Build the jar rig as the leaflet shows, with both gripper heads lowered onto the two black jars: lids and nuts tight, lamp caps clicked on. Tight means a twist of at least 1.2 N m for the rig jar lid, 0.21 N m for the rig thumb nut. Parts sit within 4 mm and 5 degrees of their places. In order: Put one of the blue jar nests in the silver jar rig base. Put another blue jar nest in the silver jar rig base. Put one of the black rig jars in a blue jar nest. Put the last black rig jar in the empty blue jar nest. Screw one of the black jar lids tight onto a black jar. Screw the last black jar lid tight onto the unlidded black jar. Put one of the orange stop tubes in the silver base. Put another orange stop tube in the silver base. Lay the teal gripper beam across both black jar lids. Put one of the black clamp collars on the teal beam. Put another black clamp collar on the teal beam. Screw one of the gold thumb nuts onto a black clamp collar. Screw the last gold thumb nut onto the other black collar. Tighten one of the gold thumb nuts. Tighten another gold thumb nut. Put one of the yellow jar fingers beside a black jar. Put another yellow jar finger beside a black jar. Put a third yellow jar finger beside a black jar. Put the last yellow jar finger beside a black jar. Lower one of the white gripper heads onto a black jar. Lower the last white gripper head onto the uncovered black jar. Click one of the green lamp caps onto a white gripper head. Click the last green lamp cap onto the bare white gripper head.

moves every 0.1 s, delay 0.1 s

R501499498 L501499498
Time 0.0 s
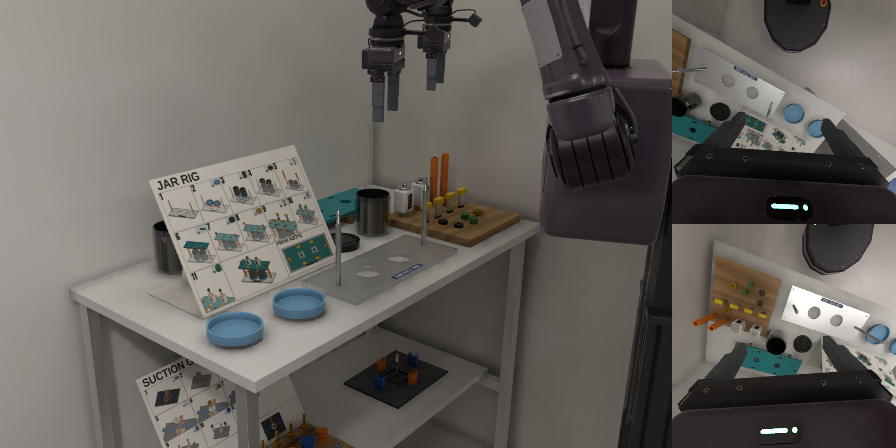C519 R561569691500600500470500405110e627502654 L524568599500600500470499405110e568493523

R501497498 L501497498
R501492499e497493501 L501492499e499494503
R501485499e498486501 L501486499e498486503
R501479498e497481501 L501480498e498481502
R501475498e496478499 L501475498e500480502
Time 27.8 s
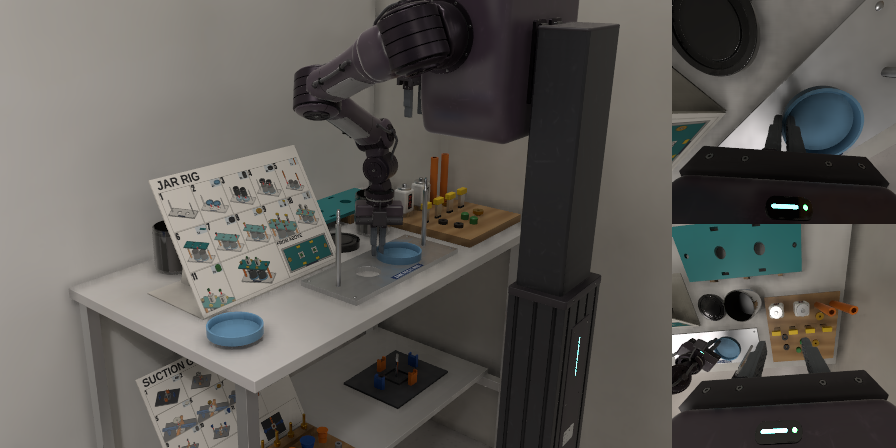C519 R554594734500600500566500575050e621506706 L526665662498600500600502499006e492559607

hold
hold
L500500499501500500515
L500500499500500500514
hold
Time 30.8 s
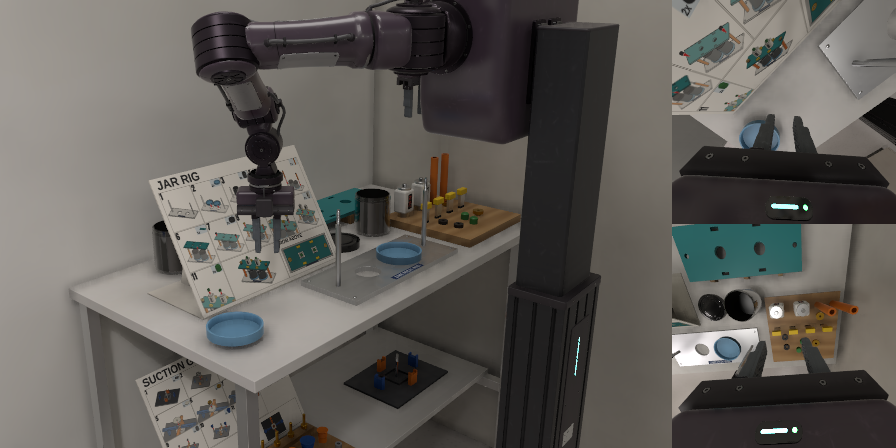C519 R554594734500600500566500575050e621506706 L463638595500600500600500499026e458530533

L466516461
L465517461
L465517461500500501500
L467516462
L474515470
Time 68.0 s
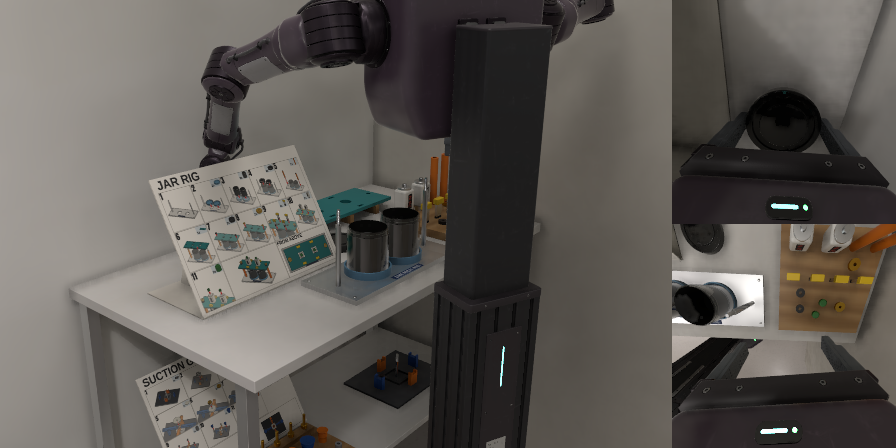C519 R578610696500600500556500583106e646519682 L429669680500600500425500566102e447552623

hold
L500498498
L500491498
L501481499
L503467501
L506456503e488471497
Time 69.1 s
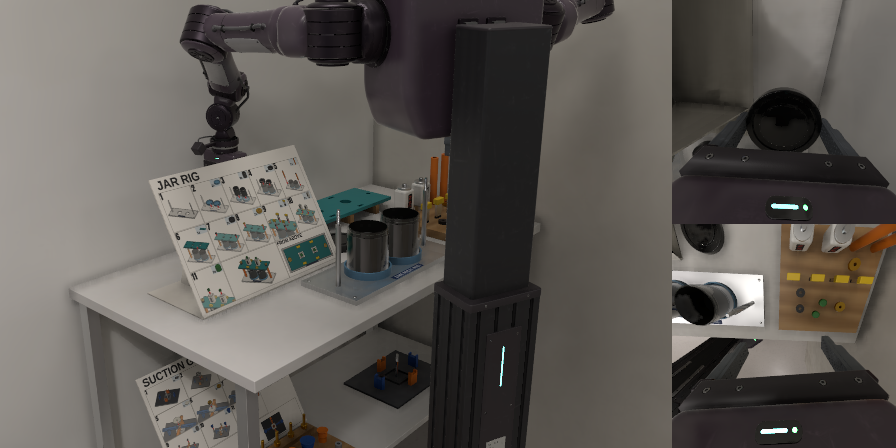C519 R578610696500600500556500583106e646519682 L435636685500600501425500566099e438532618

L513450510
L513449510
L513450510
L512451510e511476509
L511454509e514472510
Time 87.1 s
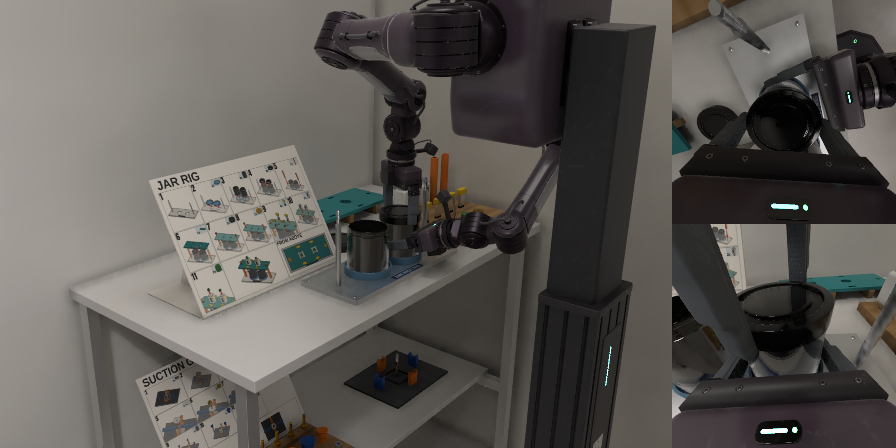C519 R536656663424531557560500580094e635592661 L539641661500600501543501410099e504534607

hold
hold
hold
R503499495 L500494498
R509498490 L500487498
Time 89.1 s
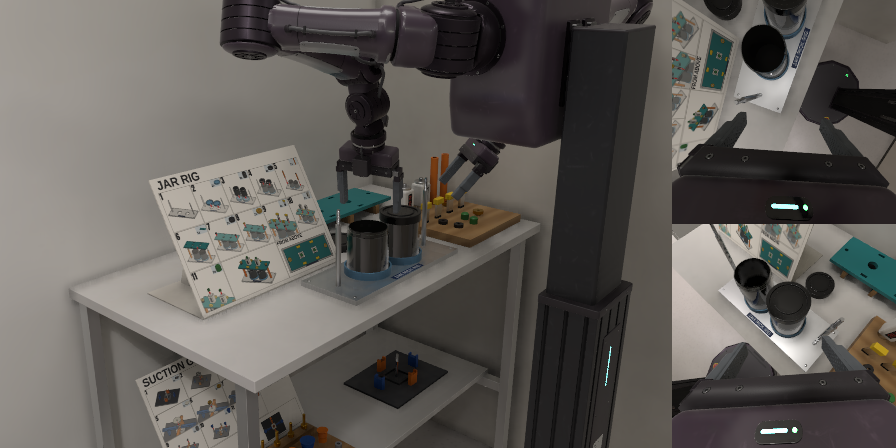C519 R566623661440580496488497599110e667523683 L517617605505598520590504458106e467522544

R499480527503491483500 L490507472511488496500
R493483526504490484500 L494510478513489496500
R485486524505488486500 L499514486515488496500e540520430
R481488522505486487500 L501516490515487497500e540514443
R477492518504485489500 L504518497515489498500e527507468
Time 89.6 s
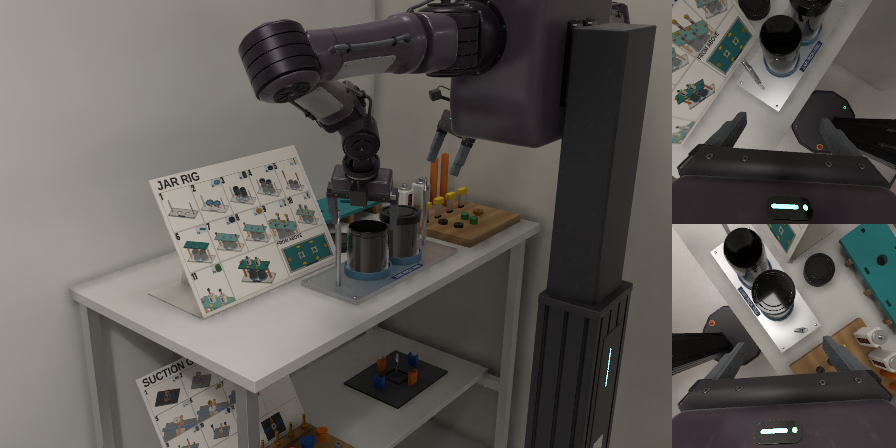C519 R563614674467594492466497594110e660533688 L514623593506589545598503480106e480531500

R473497515504485492500 L509520507515490499500e508510493
R471500512505485494500e448516516 L511521511515491500500e495517509
R469500510505483494500e447496516 L514523514516490500500e488531520
R468500511505482494500e446485514 L516523518517488500500e488548530
R466501511505481494500e445482510 L518524521518487500500e494561537
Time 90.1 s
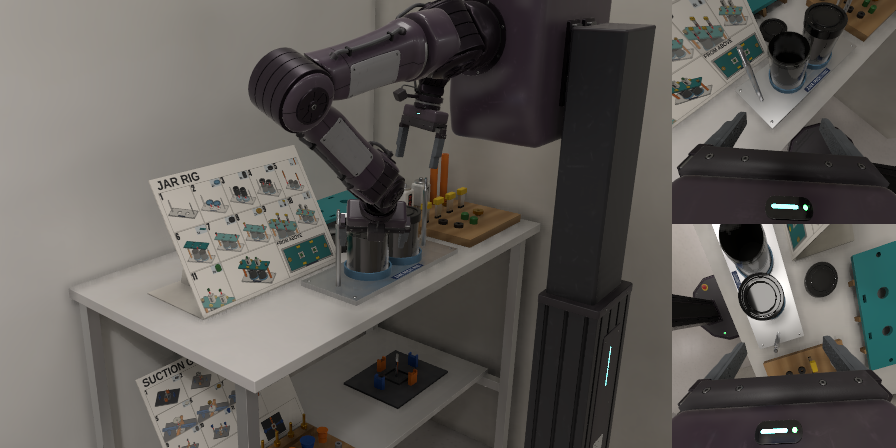C519 R547613682484598492438497579110e633545698 L519635598496573568600504501106e484540496

R463503512506479494500e442482505 L518524525518484502500
R459506512506478494500e437481499 L518522530517479504500
R457513510505478495500e437481493 L517519533516476505500e545583544
R458520507504479496500e439482487 L515515534514474505500e567575533
R462528503503482498500e444487482 L514513533513472505500e583564526
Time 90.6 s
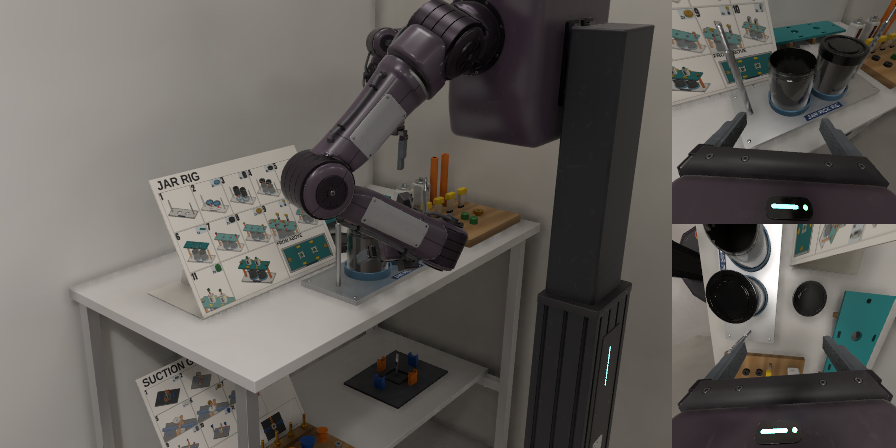C519 R525618689498600497412500547110e601534700 L527647613465549580592504538106e493579518

R466535499502485499500e450494479 L513512532513471505500e595551526
R469539497501488500500e456506476 L511510526510475505500e588532524
R471541496501489501500e461518474 L508507519507481504500e571516521
R477545496500492501500 L505504511504489502500e543506514
R485547495500495501500 L502502504e516501506
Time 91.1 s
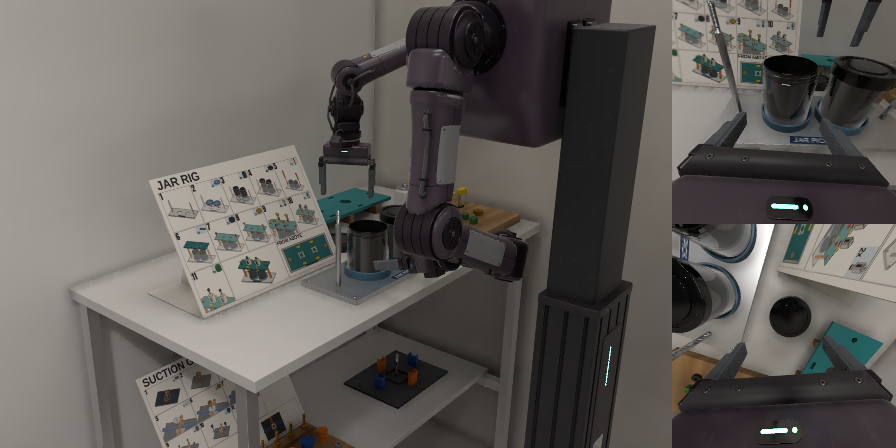C519 R507639689501600500403501523110e574534689 L532653626429532563567501574106e537602530

R493539495
R499526496
R502514497500500501500
R503505498
hold
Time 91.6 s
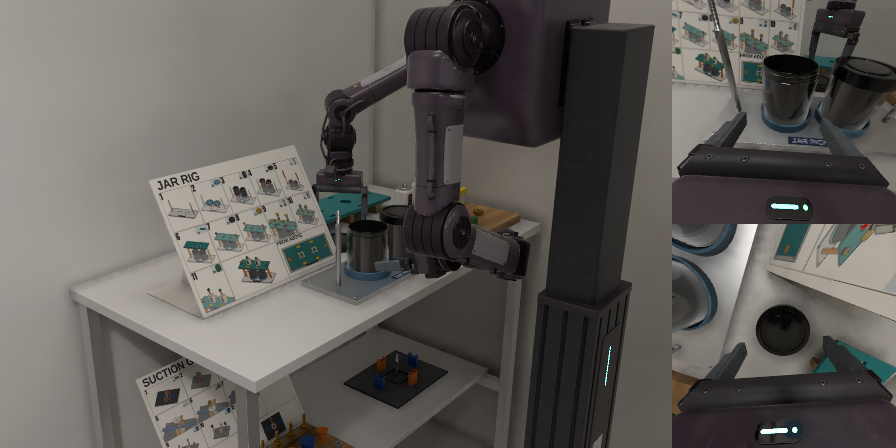C519 R504654688500600500402500519110e567545681 L532653627429531563566501575106e541602531

hold
hold
hold
hold
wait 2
L501499500
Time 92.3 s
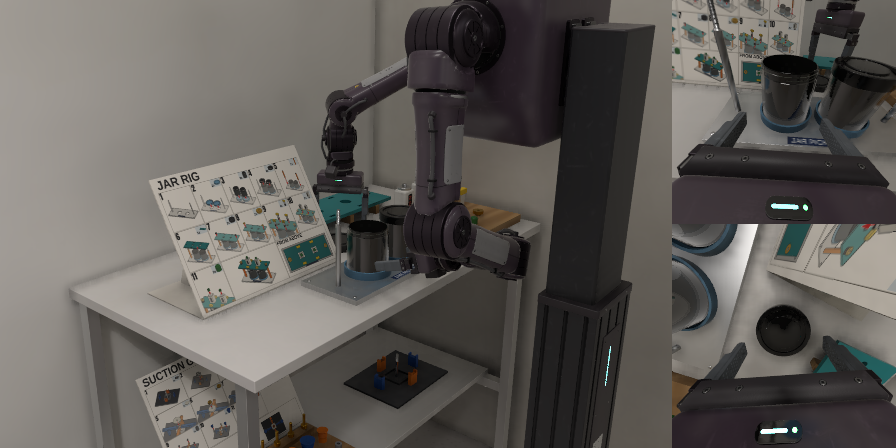C519 R504654688500600500402500519110e567545681 L532653627429531563566501575106e541602531

hold
hold
R501506499 L494501505e501501500
R501515499 L487503511501500500500e503501500
R502524498 L480504517e504500503
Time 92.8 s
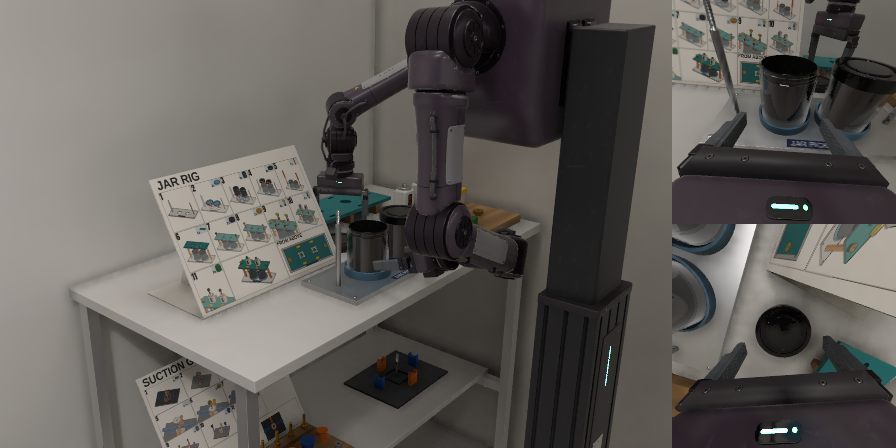C519 R504656688500600500402500519110e567546680 L530654629429531563566500575106e542602531

R501528498500501500500 L475505520e499500508
R501525498 L477504519e494501510
R501517499 L481502515
R501508499 L486501512
L489501509
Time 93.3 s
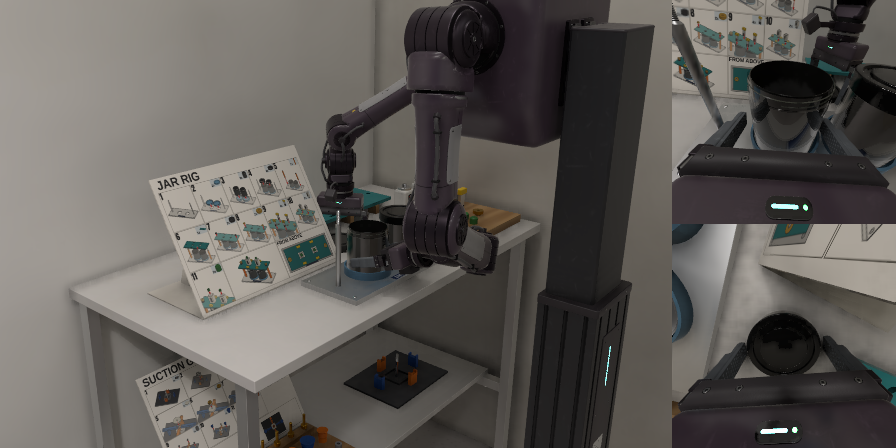C519 R504669688500600500402500520110e563555672 L518656639429531563566500575106e541602535

L494500504
hold
hold
R502499499500500500475 L501499499500500500474
hold
hold
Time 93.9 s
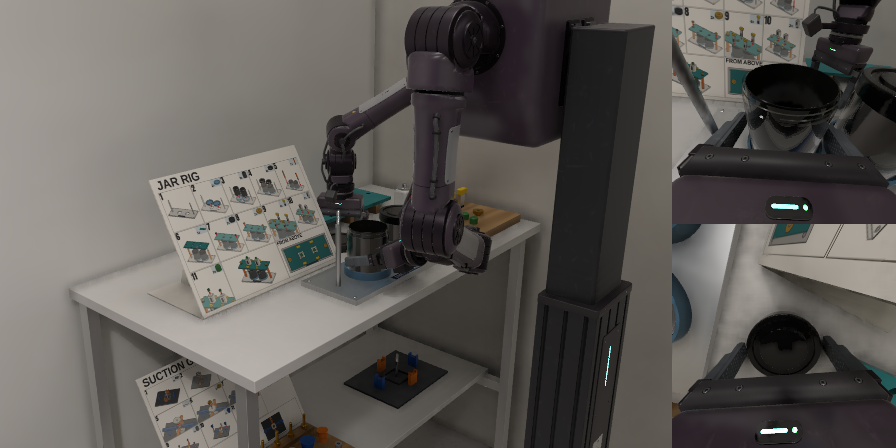C519 R504669688500600500402500520110e563555672 L516656641429531563566500575106e540603537

R501499499
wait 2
L499500499
hold
R501498499
R501492499
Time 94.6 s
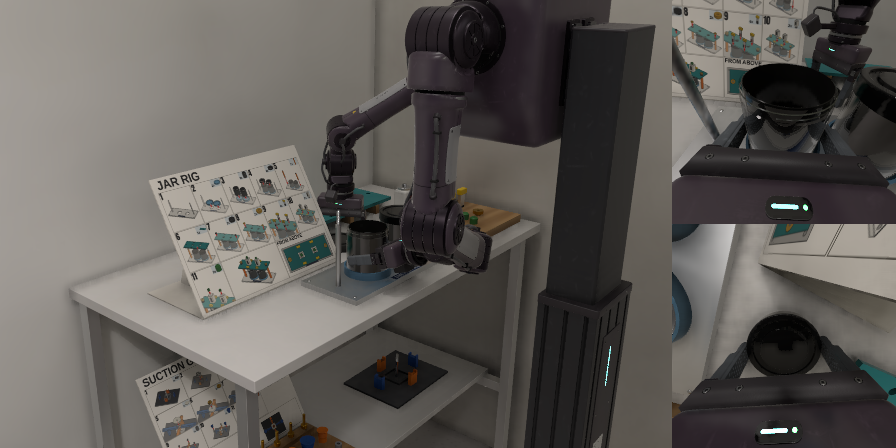C519 R504669688500600500402500520099e563556672 L517656641429531563566500575093e540603537

R501483499
R501470499
R501459499
R501453499
R501451498
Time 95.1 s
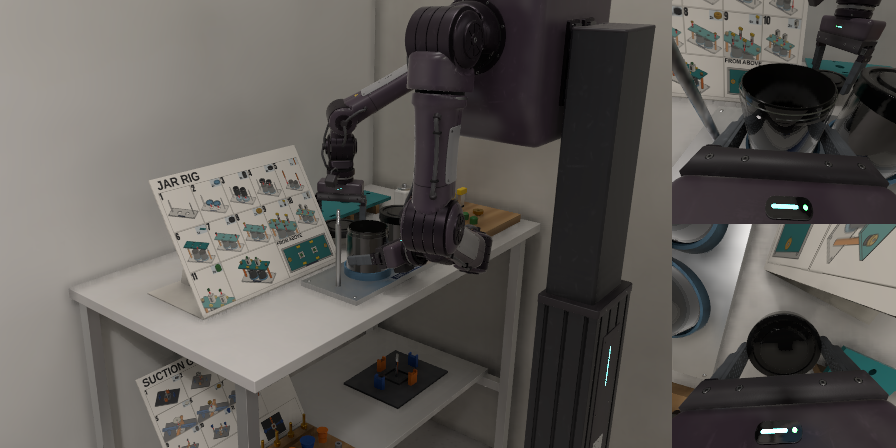C519 R504657688500600500402500520099e567547680 L517656641429531563566500575093e540603537

R502451495500498499500
R504453488500496499500
R507459477500492500500
R509465467500488500500e506473506
R512476460500485499500e501477501
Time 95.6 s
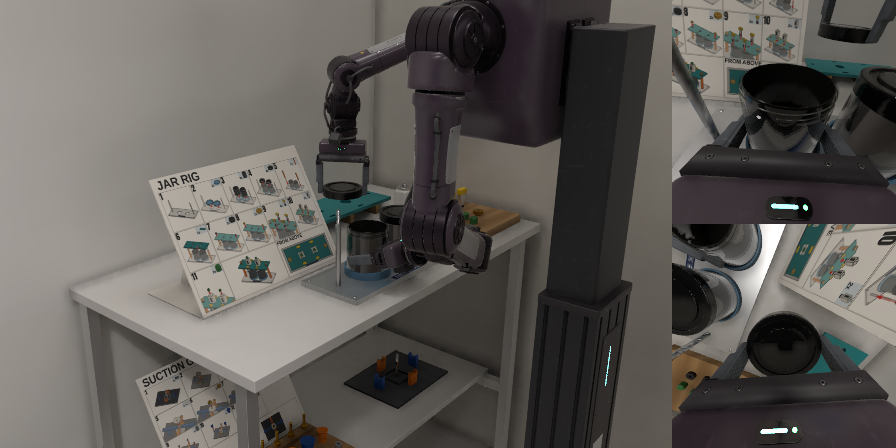C519 R506631683499600500401499513099e573531688 L517656641429531563566500575093e540603537

R514485456500483499500e500485500
R514492452499482500500e497492497
R514496452500483500500e494496495
R514498454500483499500
R512499458500484499500
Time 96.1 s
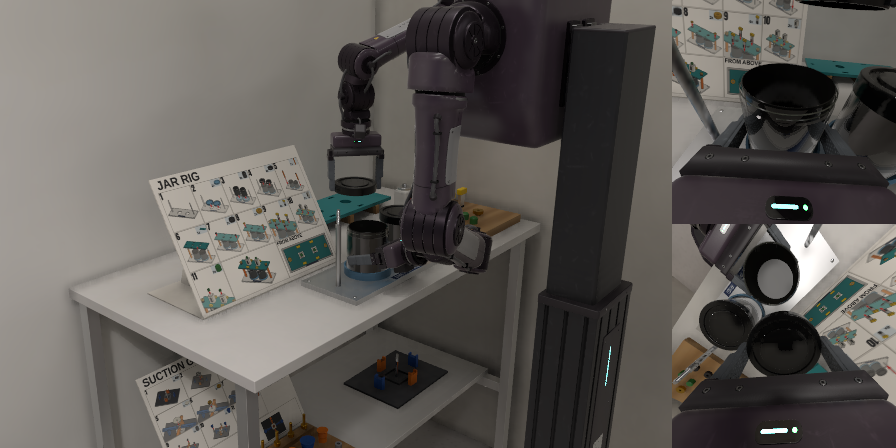C519 R513624659500600500402500482099e573523688 L517656641429531563566500575093e540603537

R508505471500490500500
R504510486499495500500
R502507496
hold
hold
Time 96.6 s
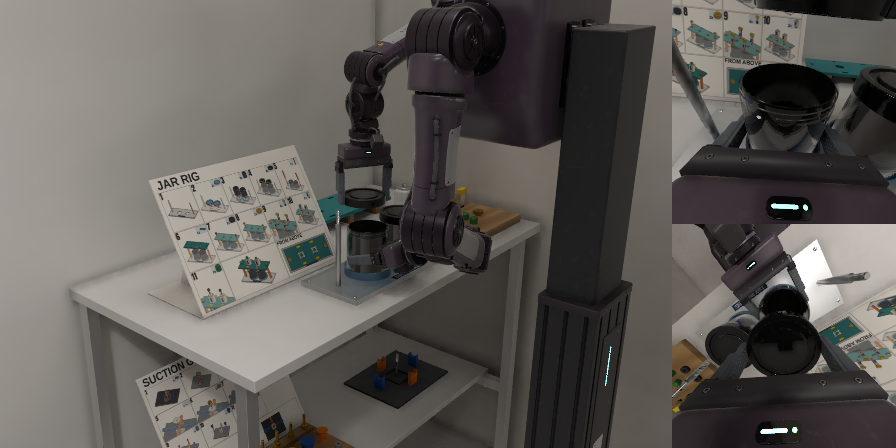C519 R516626646500600500406500465099e569524685 L517656641429531563566500575093e540603537

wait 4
R500500499
hold
hold
hold
R500499498
hold
R500499499
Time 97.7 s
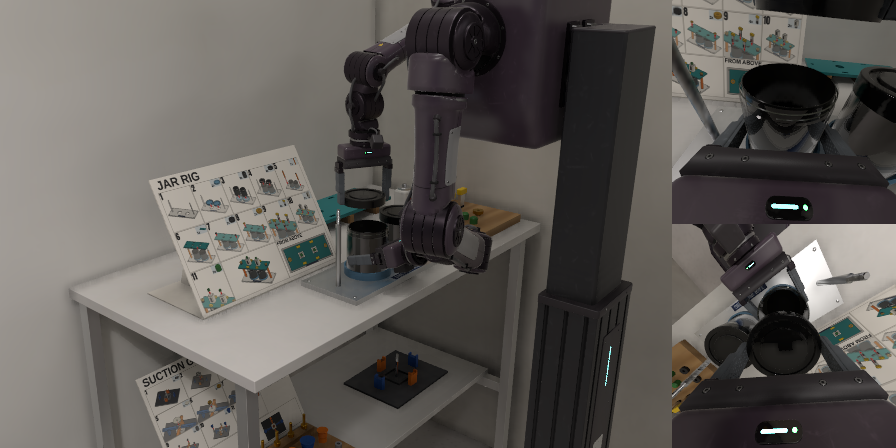C519 R516626646500600499406500465099e569524685 L517656641429531563566500575093e540603537

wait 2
R501504496
R503510492498500499500
R504516488496500498500
R505519486495500498500
R504517488496500499500
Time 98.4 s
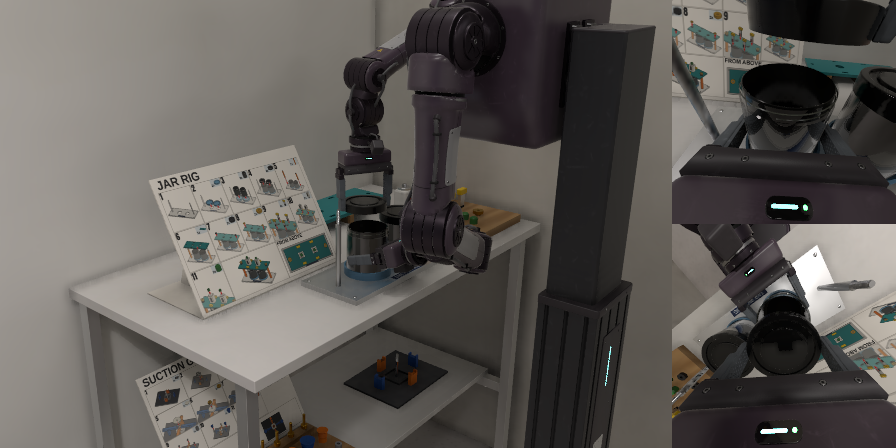C519 R517631643502600496406500465099e568527684 L517656641429531563566500575093e540603537

R503513491497500500500
R502509495
R502506497
R502503496
R502502494
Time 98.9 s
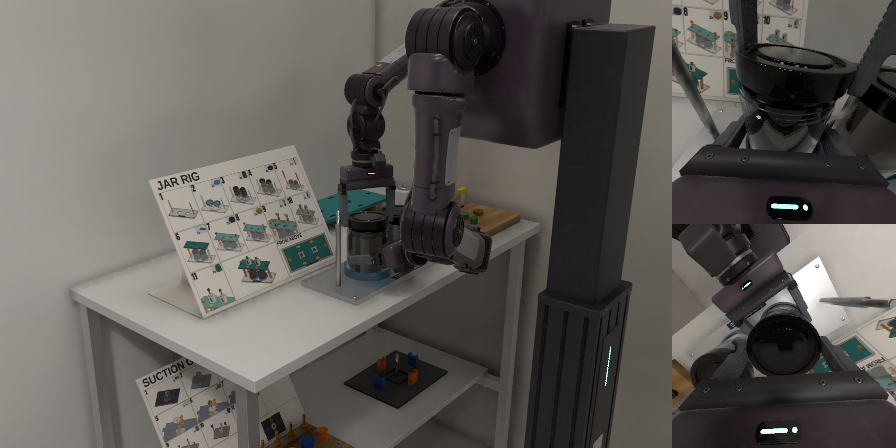C519 R518638639503600492406499465099e568532684 L517656641429531563566500575093e540603537

R502501494501500500500
R502501495502500500500
R502501496503500501500
R502501496504500501500
R501501497503500501500
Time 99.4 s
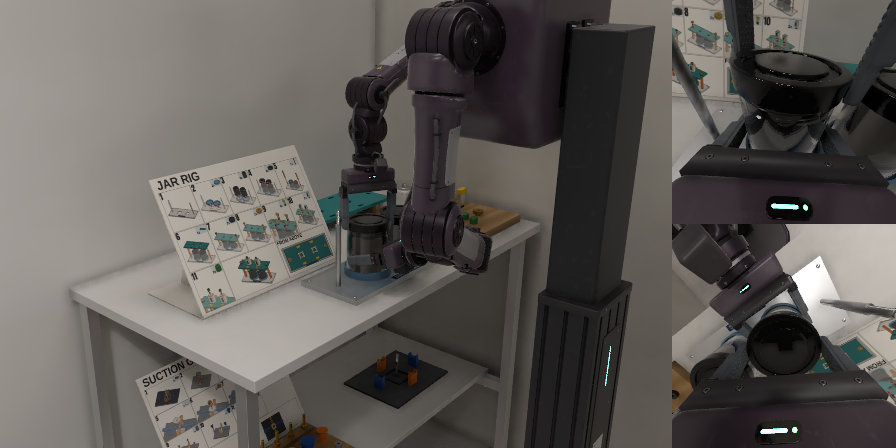C519 R519639638501600496406500466099e566533683 L517656641429530563566499575093e540603537

R501501498503499501500
R501500500
R500499501
hold
hold
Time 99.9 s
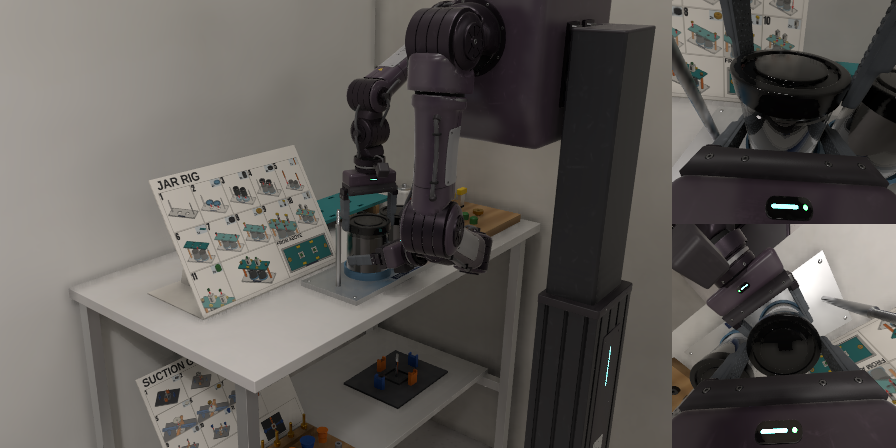C519 R519639638500600500406500465099e565532682 L517656641429531563566500575093e540603537

hold
R500501499
R500503499
R501503499
R501502499500504500500
R500501499500519500500
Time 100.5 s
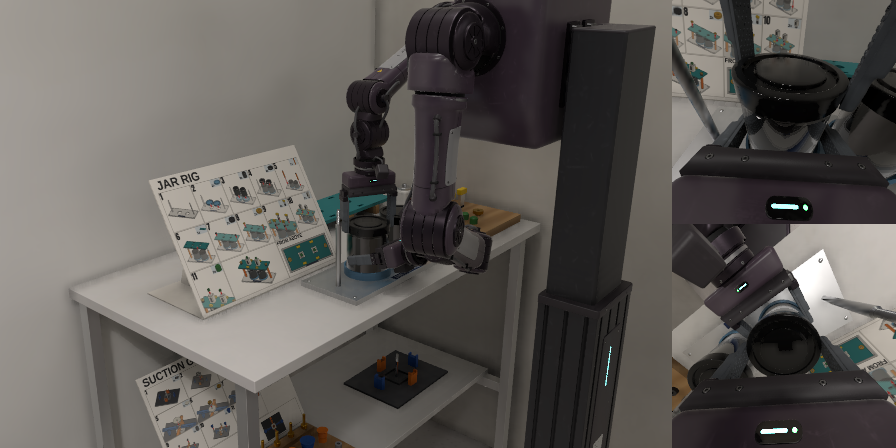C519 R519640639500600500406500465099e565533681 L517656641429531563566500575093e540603537

R500501499500536500500
R501501500500544500500
R501501500500545500500
R501501500500545500500
R501501499500546500500
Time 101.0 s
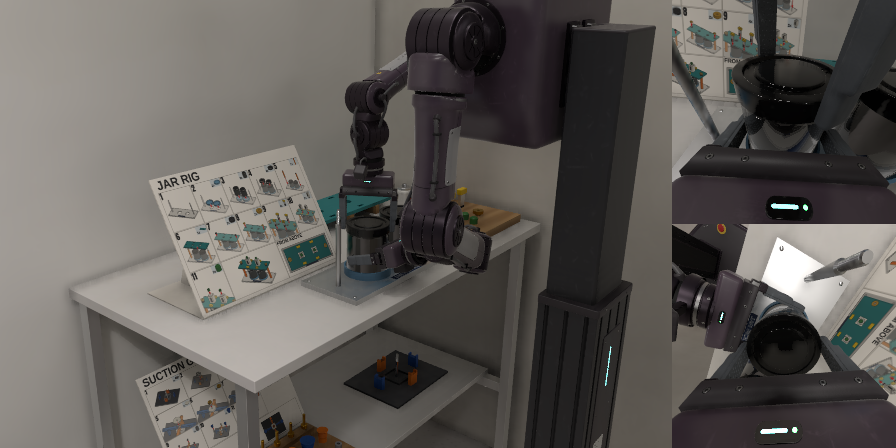C519 R519641639500600500404500526099e567539683 L517656641429531563566500575093e540603537

R501501499500546500500
R501501499500546500500
R501501499500545500500e501504499
R501501499500545500500
R501501499500546500500e500502499
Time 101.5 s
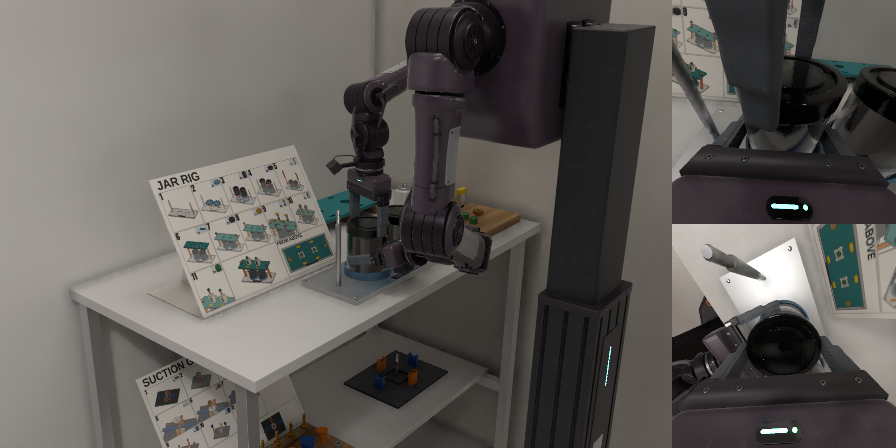C519 R519641639500600500457500590099e570544683 L517656641429531563566500575093e540603537

R501501499500546500500e499499500
R501501499500545500500
R501501499500544500500e500500500
R501501499500545500500
R501501499500545500500e499500499
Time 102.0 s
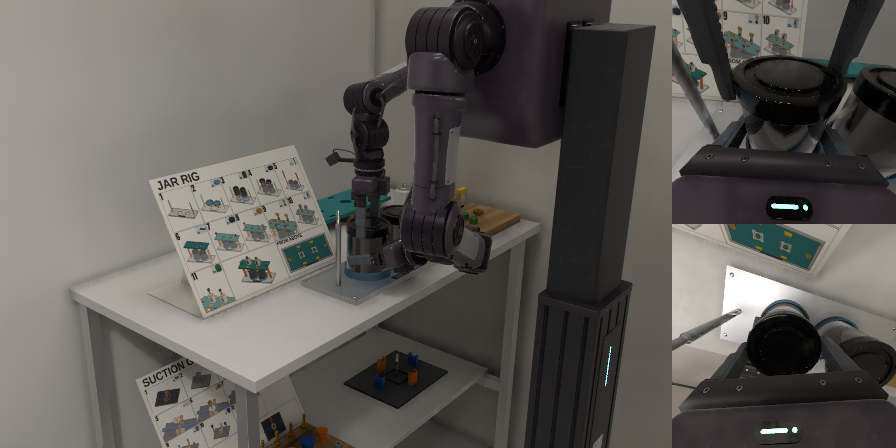C519 R519641639500600500533500594099e570545683 L517656641429531563566500575093e540603537

R501501499500545500500e500500500
R501501498500545500500e500503499
R501501498500545500500e500500500
R501501498499544500500
R501501498499544500500e500500500
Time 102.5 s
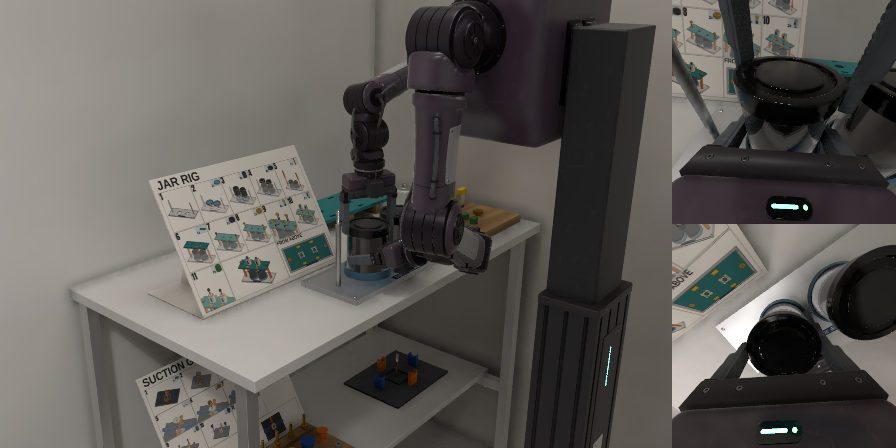C519 R519641639500600501596500528099e570545683 L517656641429531563566500575093e540603537

R501501498500545500500e500500500
R500501498500545500500e499498500
R500501499499542500500e500500500
R500501499499526500500
hold
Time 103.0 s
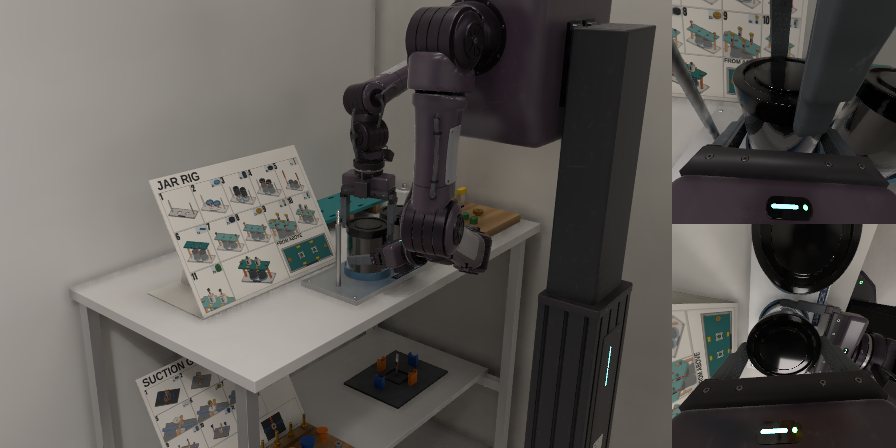C519 R519641639500600500585500448099e569545683 L517656641429531563566500575093e540603537

hold
hold
R500501498500506500500
R500501498500512500500
R500501498500513500500
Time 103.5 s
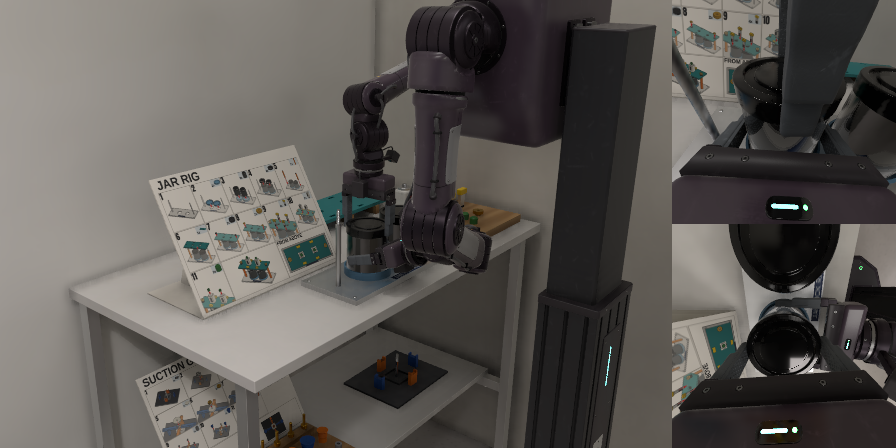C519 R519641639500600500580500440099e570546683 L517656641429531563566500575093e540603537

R500501499500513500500e500497501
R500501499499514501500e497492500
R500501499500513500500
R500501498500509500500
hold
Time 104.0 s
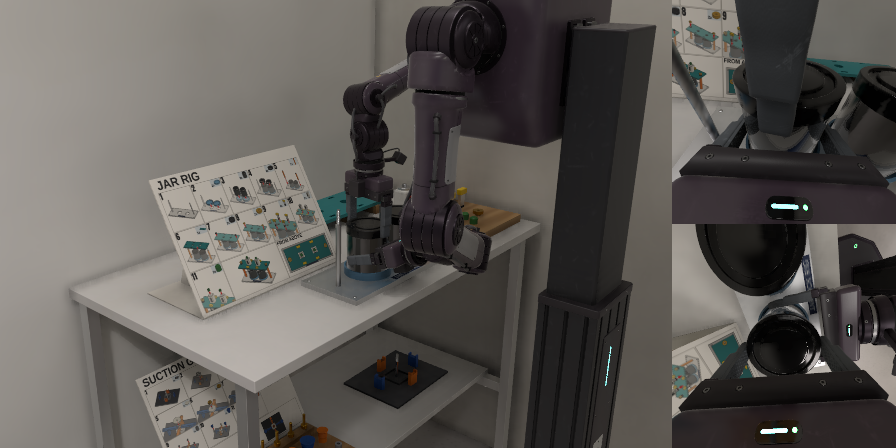C519 R519641639500600500563500423099e569544683 L517656641429531564567500574093e539603536

hold
R500501499500508500500
R500501499500513500500
R500501499500515500500
R500501499500516500500
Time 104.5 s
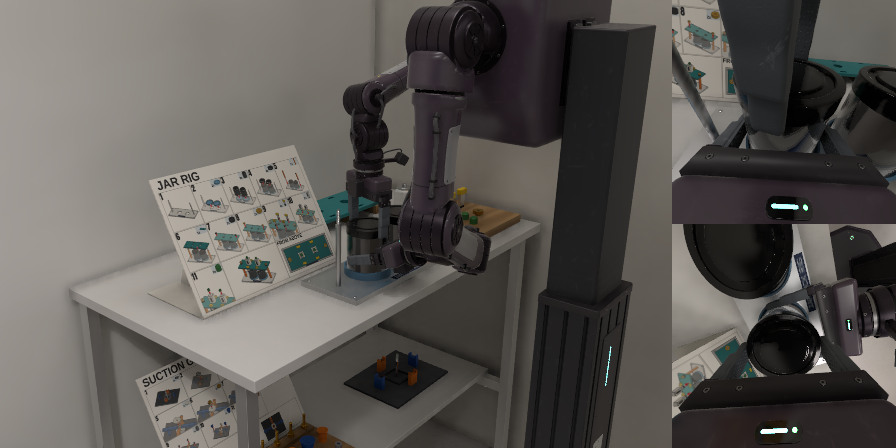C519 R519641639500600500554500416099e569545683 L517656641430531564568500574093e539602536

R500501499500517500500
R500501499500517500500e500500500
R500501499500512500500
R500501499500507500500
hold
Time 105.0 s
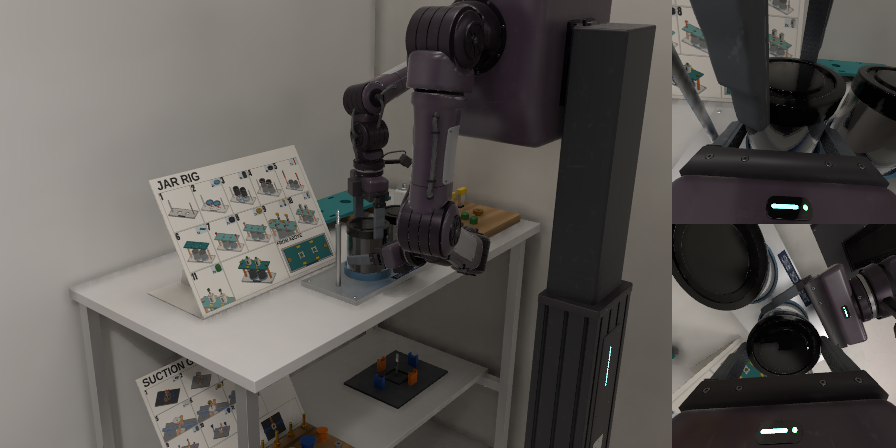C519 R519641639500600500536500407099e570546683 L517656641431531565569500573093e538602535

hold
R500501499500510500500
R500501499500515500500
R500501499500516500500e500503499
R499501499500518501500e499498500
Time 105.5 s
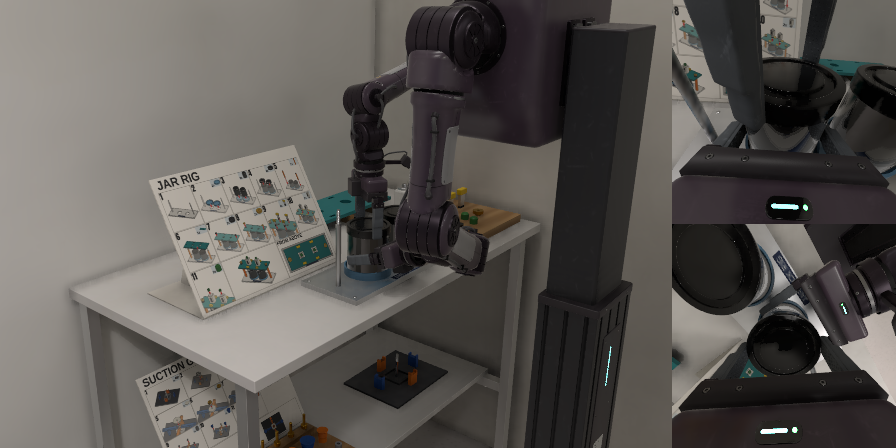C519 R519641639500600500528500404099e570546683 L517656641433531567570500571093e537602535

R499501499500515500500
hold
hold
L496500498501492501515
hold
hold
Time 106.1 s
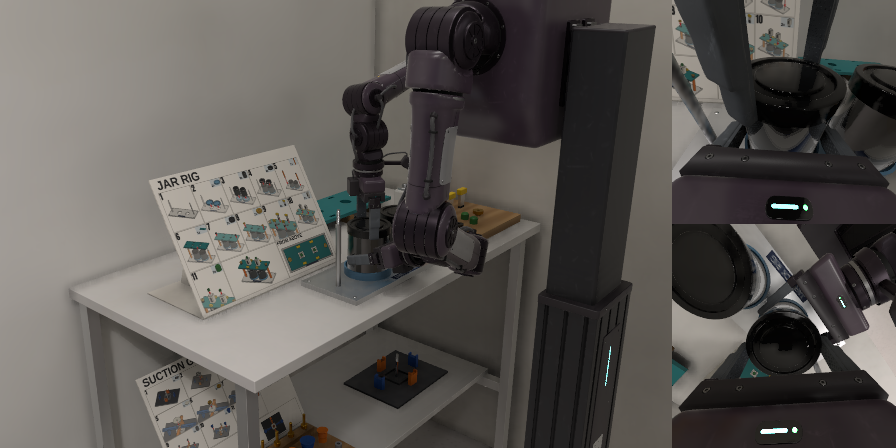C519 R518641638500600501520501402099e569545683 L517656642433531568571500570093e536602534

R501501499499508500500
R501501499
hold
hold
hold
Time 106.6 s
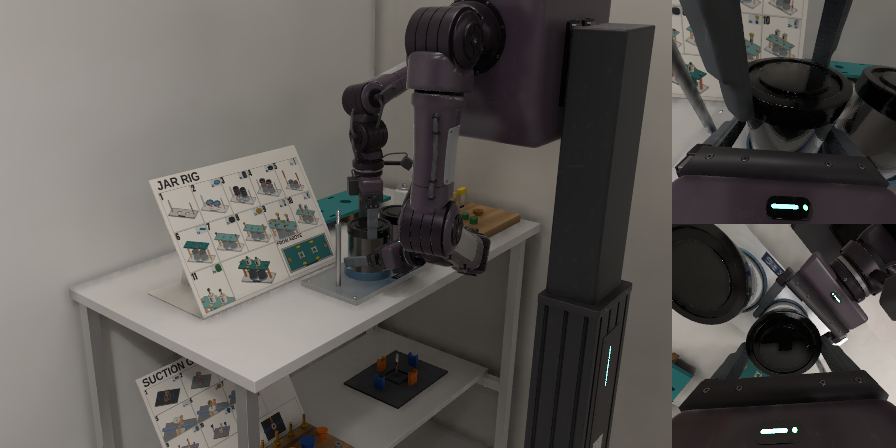C519 R518641639501600500513500401099e569545683 L516657641429531564567500575108e539603537

L501499499
hold
hold
R502501499
R502500500
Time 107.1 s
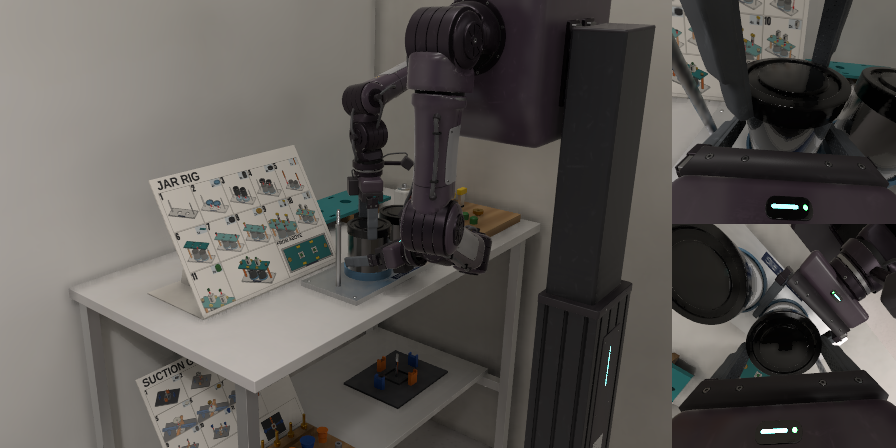C519 R518641639501600500513500401099e569545683 L516656641429530563566500575108e540603537

hold
R503499500
R503500500
R501501500
hold
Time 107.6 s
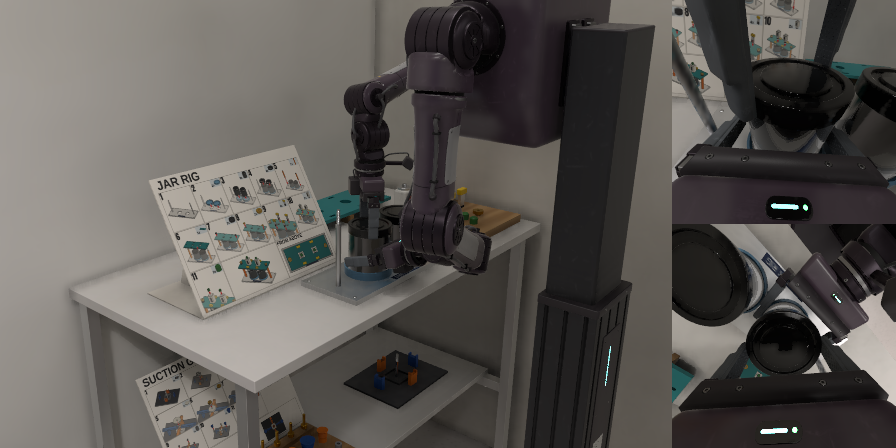C519 R519641639500600500513500401099e570545684 L516656641429530563566500575108e540603537

hold
hold
R501499500500500500500
hold
hold
hold
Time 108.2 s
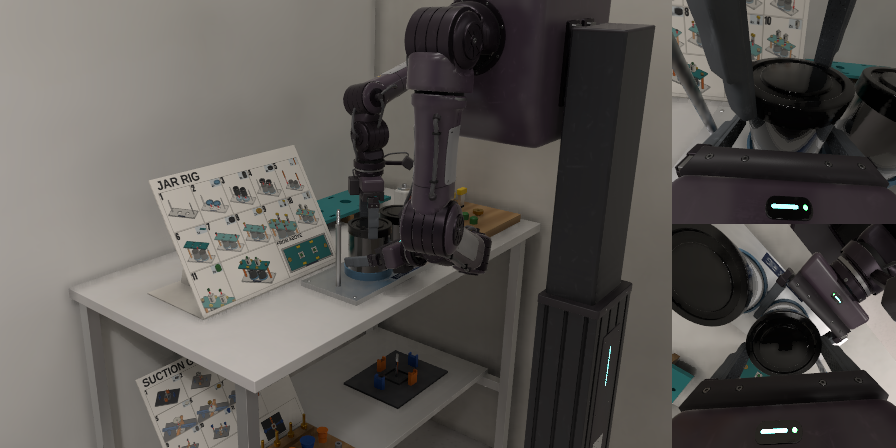C519 R519641639500600500513500401099e570546684 L516656641429530563566500575108e540603537

R501500499500500500514
hold
hold
hold
hold
hold
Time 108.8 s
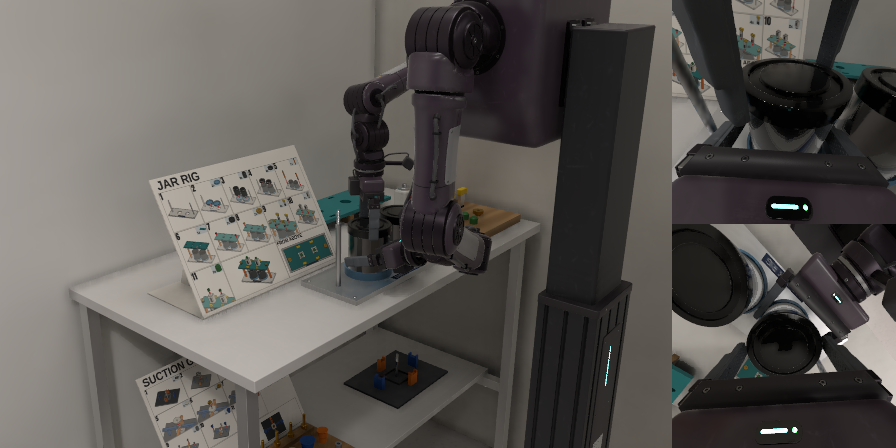C519 R519641639500600500513500401110e570546684 L516656641429530563566500575108e540603537

R500496500 L502499497
R501489501e498487502 L508498493
R505483507500500500460e503478508 L516497487
R511479522501500500460e515480516 L523495480
R517480536501500500460e526482522 L527494475500501499500
R520486544500500501460 L527492473498503499500
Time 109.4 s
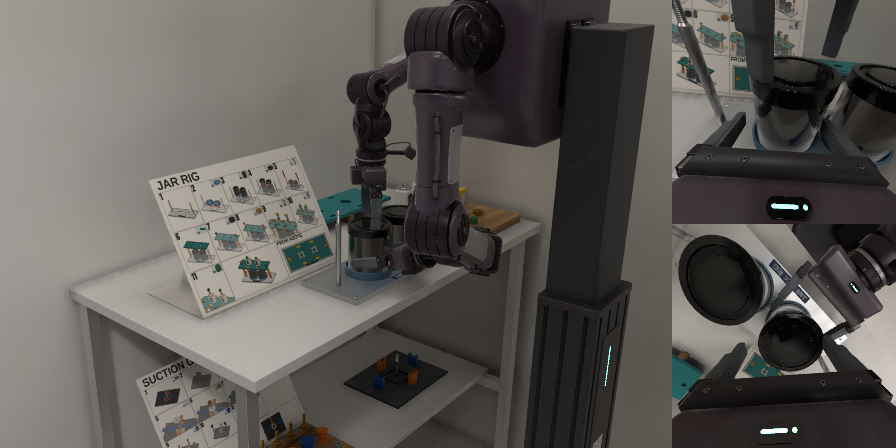C519 R521635644500600500513500401106e573539687 L522655636429531563566500575108e542602533

R522493548499500500460 L520490472496509498500e489492464
R522495549500500500461 L508487471493517496500
R521494548 L498484469491524494500
R521494547 L493482469490527494500
R521495547 L491481470489527494500
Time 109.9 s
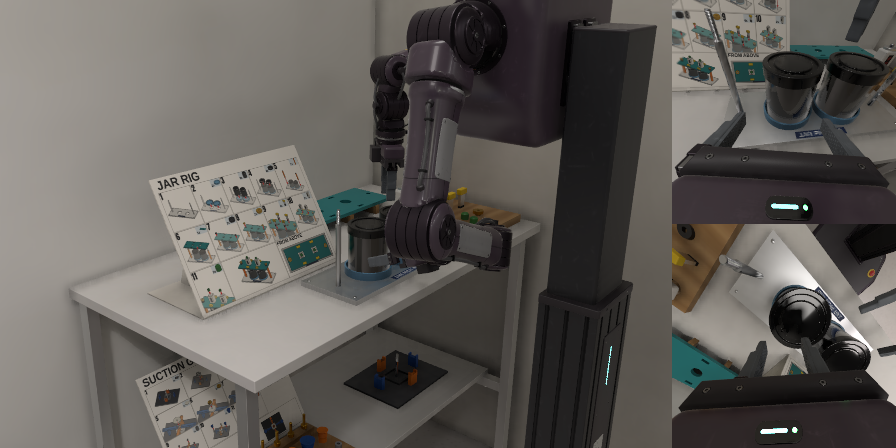C519 R533630670499600500513500401042e595533699 L530649620448542574582502557108e527594511

R522495549e532490507 L489479470488526494500
R523495549 L486477470486524494460
R523494550500500500500 L480473471483520495460
R523494547 L476471474481515496460
R521495543 L475473477481510497460
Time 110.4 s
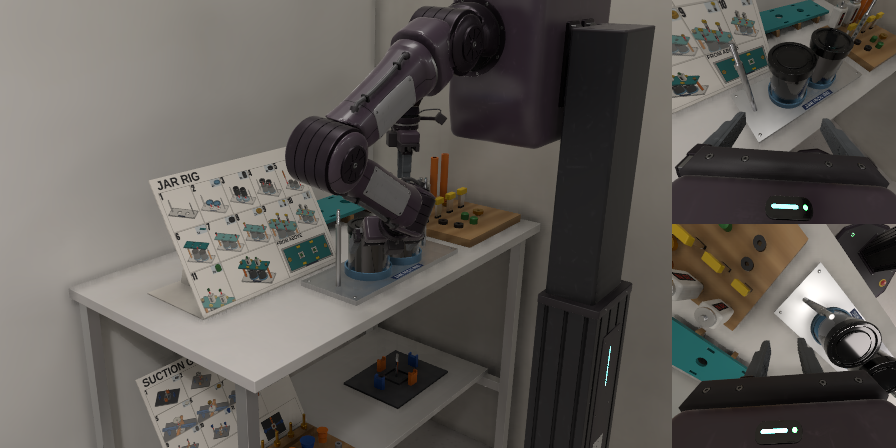C519 R545627697499600500513500401038e613529702 L522637603489566575599501513103e494557492

R519495540 L475475480482507498460
R518495538 L472476483482504499472
R518495539e506494500 L469477484482501499500e496491502
R518495540 L465478486482498498500e490504511
R519495543 L459477489481493497500e483518521
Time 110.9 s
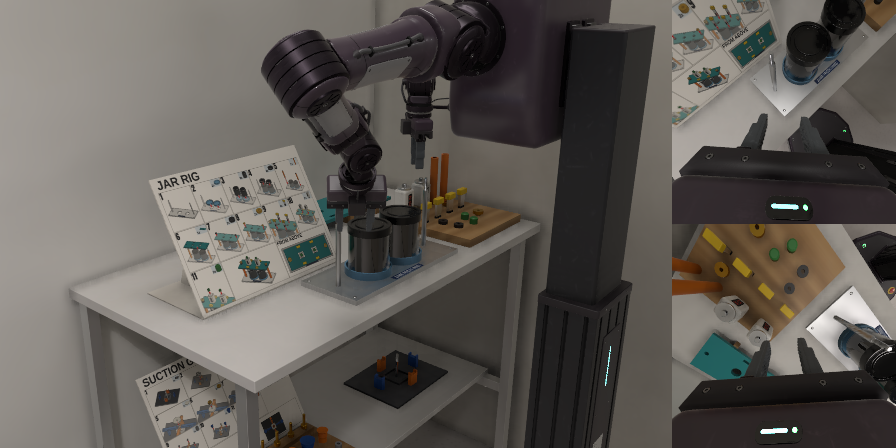C519 R556625720500600499513499401038e622527702 L508623593499587549600500501046e489534490

R519495541 L452475492481490498500
R514496532 L464482497486490498500
R511497521 L477490501491491498500
R510497516 L481492501493491499500e486510523
R509496516 L482492501494492499500e486502524
